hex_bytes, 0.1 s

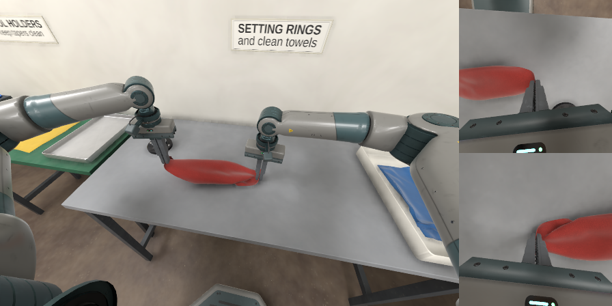R 121 516 413, 0 100 1, -96 0 29, 3. L -244 438 432, 0 100 0, -100 0 -3, 3. Base. Camera 1350, 0 68 73, 100 0 0

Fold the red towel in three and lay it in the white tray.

800800800800800800F5C800800800800800800F73800800800
